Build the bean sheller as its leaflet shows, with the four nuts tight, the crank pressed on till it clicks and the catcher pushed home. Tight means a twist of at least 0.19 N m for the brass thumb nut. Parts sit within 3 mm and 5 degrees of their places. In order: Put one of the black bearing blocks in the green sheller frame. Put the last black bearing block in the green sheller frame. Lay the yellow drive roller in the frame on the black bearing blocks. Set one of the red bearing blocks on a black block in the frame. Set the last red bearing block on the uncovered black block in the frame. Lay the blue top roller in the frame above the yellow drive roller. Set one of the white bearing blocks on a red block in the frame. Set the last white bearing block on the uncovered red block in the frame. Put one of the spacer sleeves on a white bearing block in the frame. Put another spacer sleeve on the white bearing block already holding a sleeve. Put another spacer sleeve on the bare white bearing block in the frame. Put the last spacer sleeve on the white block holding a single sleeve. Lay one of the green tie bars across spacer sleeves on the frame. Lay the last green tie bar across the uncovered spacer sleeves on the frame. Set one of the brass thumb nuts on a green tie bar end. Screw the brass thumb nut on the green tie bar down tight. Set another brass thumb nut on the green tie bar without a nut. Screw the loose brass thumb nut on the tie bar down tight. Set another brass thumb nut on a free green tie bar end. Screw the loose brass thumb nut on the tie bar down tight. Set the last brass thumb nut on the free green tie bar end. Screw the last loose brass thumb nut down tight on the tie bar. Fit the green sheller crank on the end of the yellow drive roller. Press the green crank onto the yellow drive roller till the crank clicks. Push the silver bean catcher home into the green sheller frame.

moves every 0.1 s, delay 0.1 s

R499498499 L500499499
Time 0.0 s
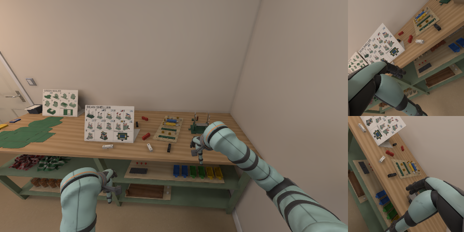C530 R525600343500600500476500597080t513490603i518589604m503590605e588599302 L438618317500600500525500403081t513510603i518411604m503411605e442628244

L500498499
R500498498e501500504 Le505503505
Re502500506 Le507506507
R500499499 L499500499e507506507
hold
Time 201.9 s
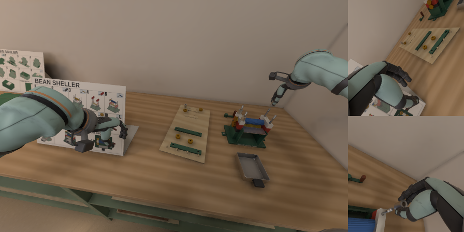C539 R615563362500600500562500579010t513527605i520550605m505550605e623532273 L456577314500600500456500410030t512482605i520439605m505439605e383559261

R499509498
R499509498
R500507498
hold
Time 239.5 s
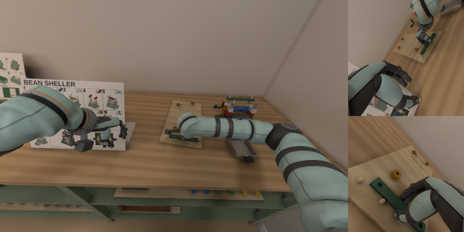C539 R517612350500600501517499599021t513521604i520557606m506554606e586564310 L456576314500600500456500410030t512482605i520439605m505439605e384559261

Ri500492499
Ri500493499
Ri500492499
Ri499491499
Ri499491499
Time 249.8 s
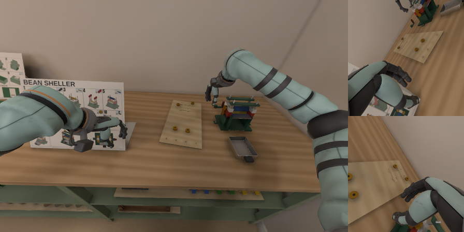C539 R543569366505600491477509597032t513517604i520562606m506562605e602546302 L456576314500600500456500410030t512482605i520439605m505439605e384558261

R466535489504487503500
R470539490503487503500
R473541491503489503500e491535501
R480539493503492503500
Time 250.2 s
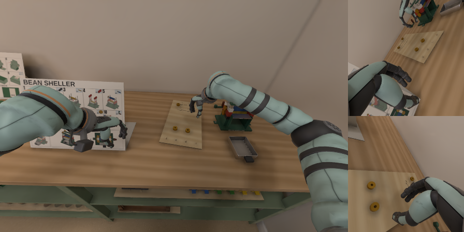C539 R527585362502600498457503590032t513517604i520562606m506562605e599557304 L456576314500600500456500410030t512482605i520439605m505439605e384559261

R491534496
R498523498
R500509499500500500500
R500501499
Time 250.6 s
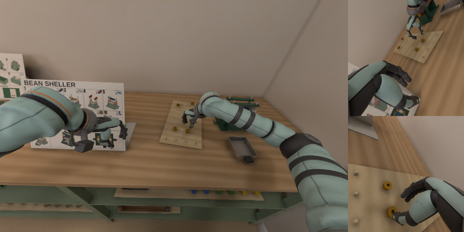C539 R522601360500600500451500587032t513517604i520562606m506562605e597568303 L456577314500600500456500410030t512482605i520439605m505439605e384559261

hold
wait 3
R501498499
hold
hold
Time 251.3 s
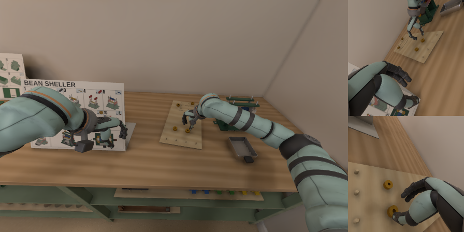C539 R522601360500600500451500587032t513517604i520562606m506562605e597568303 L456577314500600500456500410030t512482605i520439605m505439605e384559261

hold
R502510501t500497500i500503500m500503500
R504521504
R503523503
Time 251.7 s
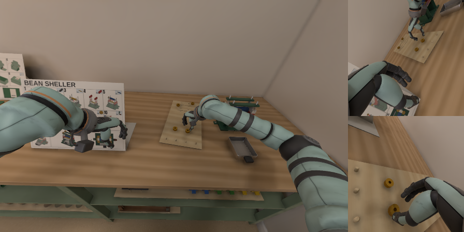C539 R522605361500600500451500587034t513516604i520563606m506563605e597569303 L456577314500600500456500410030t512482605i520439605m505439605e384559261

R501519500
R500510498
hold
R500499499
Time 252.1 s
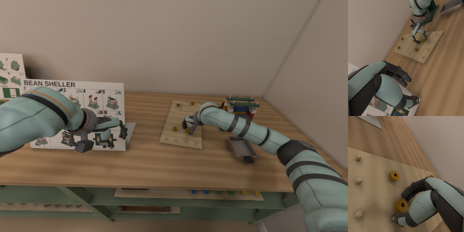C539 R523612362500600500451500587038t513514604i520565606m506565605e597574301 L456577314500600500456500410030t512482605i520439605m505439605e384559261

hold
Rt500503500i500497500m500498500
Rt500505500i500494500m500495500
Rt500505500
Rt500505500i500494500m500495500
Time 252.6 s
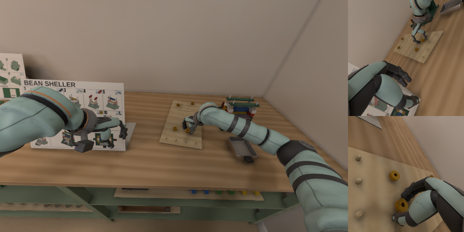C539 R523612362500600500451500587034t513516604i520562606m506563605e597574301 L456577314500600500456500410030t512482605i520439605m505439605e384559261

Rt500504500i500494500m500495500
Rt500504500i500494500m500495500
Rt499504500i500494500m500495500
Rt499499500i500498499m500495500
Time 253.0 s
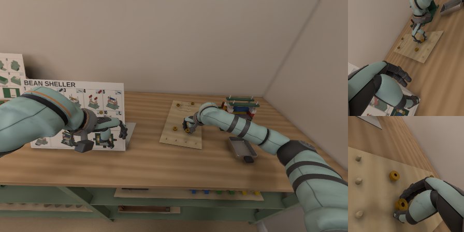C539 R523612362500600500451500587022t513521605i520555606m506557605e597574301 L456577314500600500456500410030t512482605i520439605m505439605e384559261

Rt500499500m500495500
Rt501505499i500496499m500499500
Rt501513497i499493499m499498499
Rt501515496i499492498m499498498
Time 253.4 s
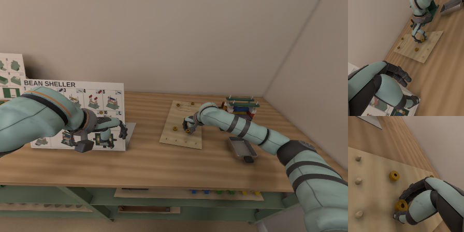C539 R523612362500600500451500587021t513520605i520553605m506553606e597574301 L456577314500600500456500410030t512482605i520439605m505439605e384559261

R500497499i499493498m499496498
R499488499i499492498m500495498
R500476499500499500500
R502463499500498500500t502513497
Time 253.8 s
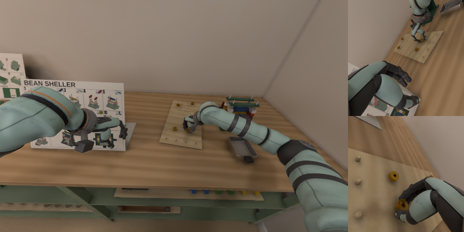C539 R523610362500600500451500587018t512523604i520553606m505554605e597573302 L456577314500600500456500410030t512482605i520439605m505439605e384559261

R506453500500497500500i498491497m500494498
R515451503500493500500
R524453506500488500500t502515496i498490497
R530455508500485500500t503517495m500493497
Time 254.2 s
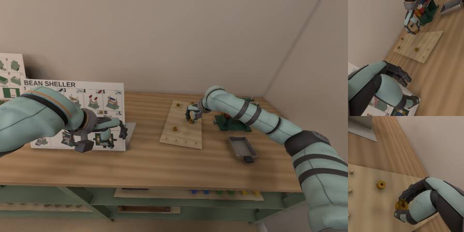C539 R526592363500600500446500584018t512522604i520552606m505554605e600563303 L456577314500600500456500410030t512482605i520439605m505439605e384559261

R533457508500484500500
R536460509500484500500
R539465510500483500500
R543472511500483500500
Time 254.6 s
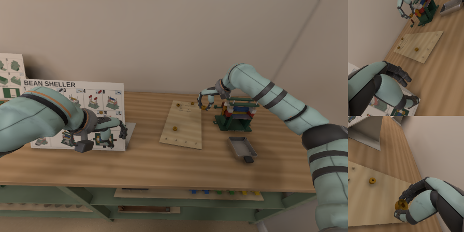C539 R541574367500600500428500569018t513522604i520552606m506553605e604554300 L456577314500600500456500410030t512482605i520439605m505439605e383559261

R547479512500483499500
R549485513500483499500
R549490513500484499500
R546493512500486499500
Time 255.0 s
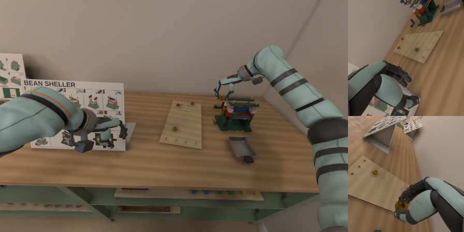C539 R561564373499600500412499548018t513522604i520552606m506553605e604550301 L456577314500600500456500410030t512482605i520439605m505439605e383559261

R540496510500488499500
R524500505500492499500
R509503501
R502502499i498489496m499494498
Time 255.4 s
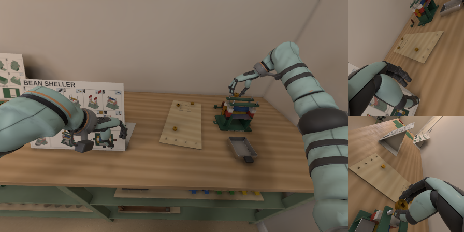C539 R578563377498600500405499531018t513522604i520552606m506553605e598545305 L456577314500600500456500410030t512482605i520439605m505439605e383559261

R500500498500500498500
hold
R498498498
R498498498500500500500
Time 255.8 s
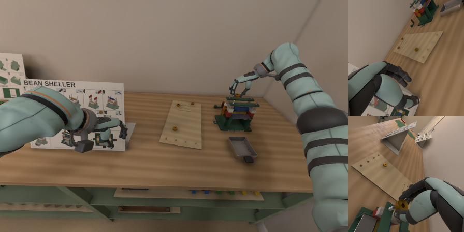C539 R579564377500600500405500531017t513522604i520552606m505553605e597545305 L456577314500600500456500410030t512482605i520439605m505439605e383559261

R498499498499500502500
R497501498498500503500
R498505498498500502500
R499509498
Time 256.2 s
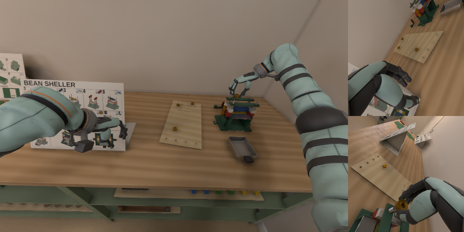C539 R578565377498600498405498531017t513522604i520552606m505553605e596545306 L456577314500600500456500410030t512482605i520439605m505439605e383559261

R499506498
hold
hold
hold
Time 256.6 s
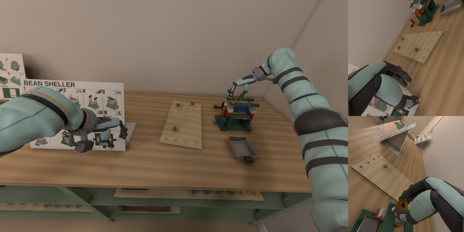C539 R578568377497600497405498531017t513522604i520552606m505553605e597547306 L456577314500600500456500410030t512482605i520439605m505439605e383559261

hold
hold
R498498497
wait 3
R499498498500500501500
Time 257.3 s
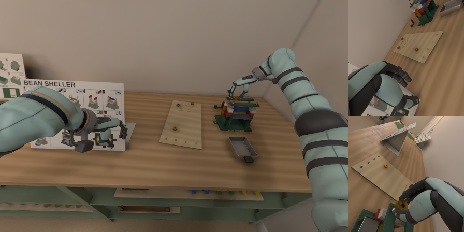C539 R578568377497600497405498531017t513522604i520552606m505553605e597547305 L456577314500600500456500410030t512482605i520439605m505439605e383559261

R500499498499500501500
R500502498499500501500
R499504498
R499503498
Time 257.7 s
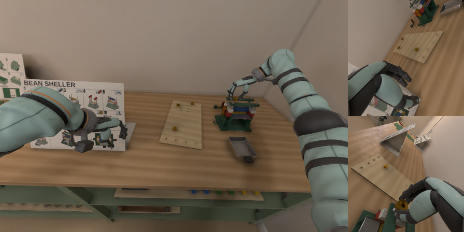C539 R578569377496600496405497531017t513522604i520552606m505553605e597548305 L456577314500600500456500410030t512482605i520439605m505439605e383559261

hold
hold
hold
R499501498
R499503498
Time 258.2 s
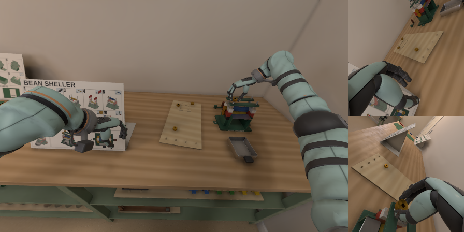C539 R578570377496600496405497531017t513522604i520552606m505553605e597548305 L456577314500600500456500410030t512482605i520439605m505439605e383559261

R499505498
R500504498t501517496
R500502498
R499499499
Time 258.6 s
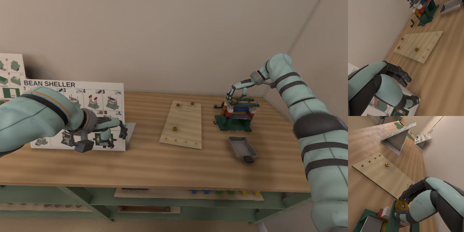C539 R578572377496600496405497531017t513522604i520552606m505553605e598550305 L456577314500600500456500410030t512482605i520439605m505439605e383559261

R499499499
hold
R499499499500504500500
R499499499499523499500
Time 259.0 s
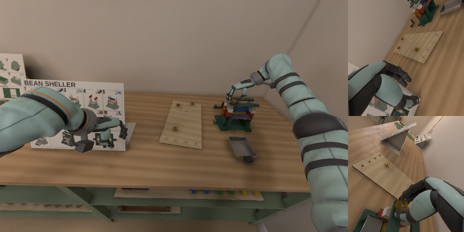C539 R578572377496600496405497531017t512522605i520551606m505553605e598550305 L456577314500600500456500410030t512482605i520439605m505439605e383559261

R500499499498543498500
R500499498498552498500
R500499498499554499500
R499500499499554499500
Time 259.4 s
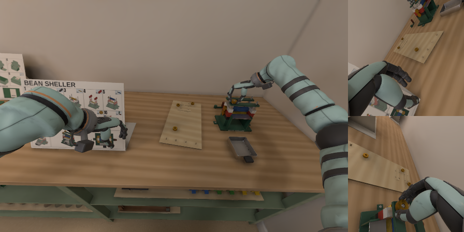C539 R578572377497600495434501575017t511523605i520551605m505554605e610551295 L456577314500600500456500410030t512482605i520439605m505439605e383559261

R499500498498554498500
R499499498498555498500t505516495i498489496
R500499498499551498500
R500499498500532499500
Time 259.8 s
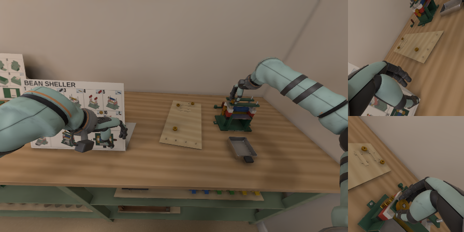C539 R578573377496600496509505599017t510523605i520551605m505555605e613545292 L456577314500600500456500410030t512482605i520439605m505439605e384559261

R499499498500512499500
hold
hold
Rt503512497i499491497m500495498
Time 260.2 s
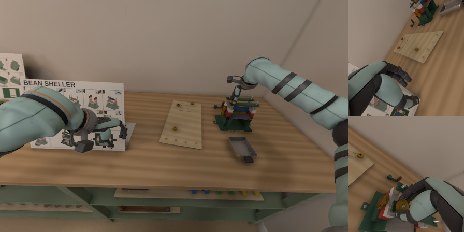C539 R578572377496600497537504593017t511523604i520552605m505554605e610543294 L456577314500600500456500410030t512482605i520439605m505439605e383559261

Rt501504499i500497499m500498499
Rt500499500i500501500m500501500
Rt500499500i499501500m500501500
Rt500498500i499502500m500502500
Rt500498500i499502500m500502500
R500498498t500495500i500507500m500505500
R500498498t501490500i500514499m500511500
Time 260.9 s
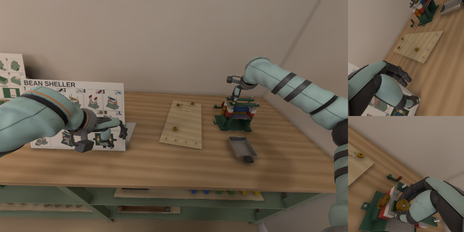C539 R578573377496600497537505593022t511521605i520555606m505557605e610543294 L456577314500600500456500410030t512482605i520439605m505439605e384559261

Rt501486500i500517499m500515500
Rt501487500i500514500m500513500
hold
hold
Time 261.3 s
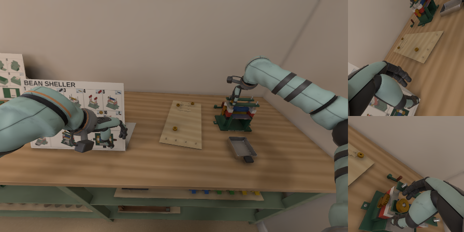C539 R578573377496600497537505593050t512509605i520571605m505571605e610543295 L456577314500600500456500410030t512482605i520439605m505439605e383559261

hold
hold
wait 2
R500498499500497501500
R499498498500481501500
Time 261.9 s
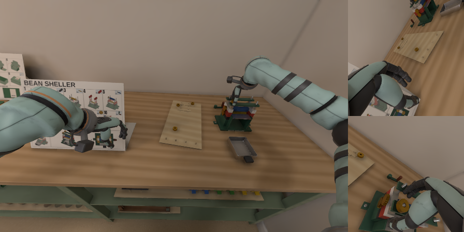C539 R578573377496600497537505593057t512504605i520574606m505574605e610543294 L456577314500600500456500410030t512482605i520439605m505439605e383559261

R499498498501465501500
R500498498502457502500
R501498499503455502500e503516498
R500498499503456502500
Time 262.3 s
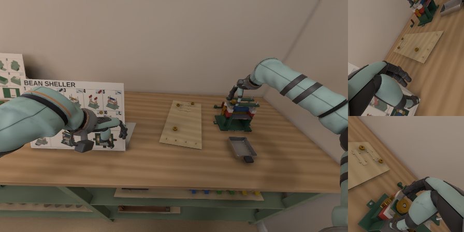C539 R578573377496600496494504600057t512504605i520574606m505573605e614545291 L456577314500600500456500410030t512482605i520439605m505439605e383559261

R499499500502459502500
R497498501505474502500
R497497501507491502500
R498496500508499502500
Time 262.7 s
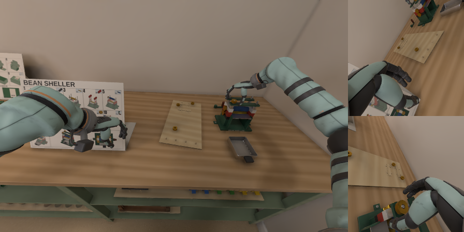C539 R577572377494600498442498582057t512504605i520574606m505575605e612551292 L456576314500600500456500410030t512482605i520439605m505439605e383559260

R497496500508500502500
R497497502508500502500
R496497503507500502500
R489497503504500502500
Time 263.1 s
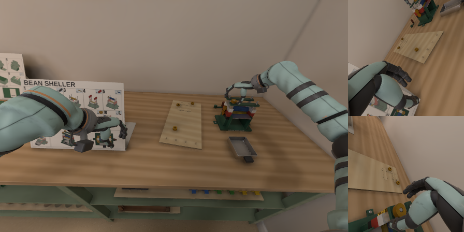C539 R576571379491599510441487580057t512504605i520574606m505575605e614553290 L456576314500600500456500410030t512482605i520439605m505439605e383559261

R483498502
R483498505501500500500
R486498509t501504500
R492499512t500507501
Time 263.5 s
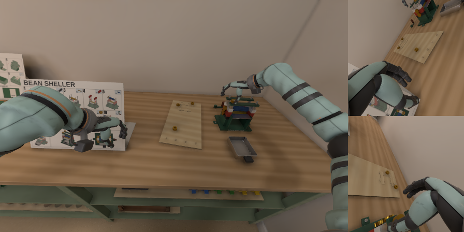C539 R571571381490598514442483579063t513499604i520574606m505575605e613554292 L456576314500600500456500410030t512482605i520439605m505439605e383559261

R498499514t498508501
R506499512t496507500
R512499508t494505500
R515499501
